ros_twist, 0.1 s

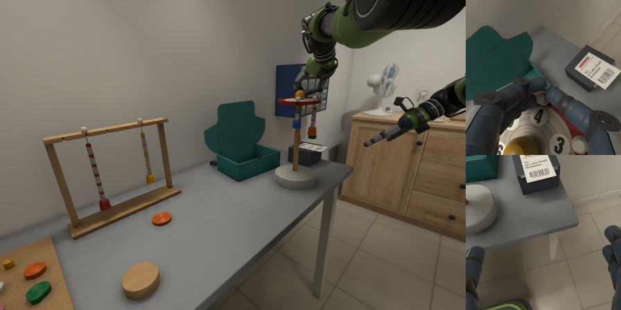R 330 -441 168, 70 -13 -70, -19 -98 0, 126, tips 0 -75 146, 12 74 147, -12 74 147. L 567 -325 330, 64 -32 -70, -70 -61 -37, 3, tips 0 11 146, 12 -5 146, -12 -13 147. Base. Camera 171 430 396, 67 -66 -35, -71 -70 -4

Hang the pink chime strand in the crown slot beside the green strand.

right_twist: {linear: {x: 0.000, y: 0.000, z: 0.000}, angular: {x: 0.00, y: 0.00, z: 0.00}}
right_gripper: {position: 0.126}
right_thumb: {thumb_x: 0.000, thumb_y: 0.000, thumb_z: 0.000}
right_index: {index_x: 0.000, index_y: 0.000, index_z: 0.000}
right_middle: {middle_x: 0.000, middle_y: 0.000, middle_z: 0.000}
left_twist: {linear: {x: 0.000, y: 0.000, z: 0.000}, angular: {x: 0.00, y: 0.00, z: 0.00}}
left_gripper: {position: 0.006}
left_thumb: {thumb_x: 0.000, thumb_y: 0.010, thumb_z: -0.001}
left_index: {index_x: 0.000, index_y: -0.016, index_z: -0.002}
left_middle: {middle_x: 0.000, middle_y: -0.022, middle_z: 0.001}
cmd_vel: {linear: {x: 0.000, y: 0.000}, angular: {z: 0.00}}
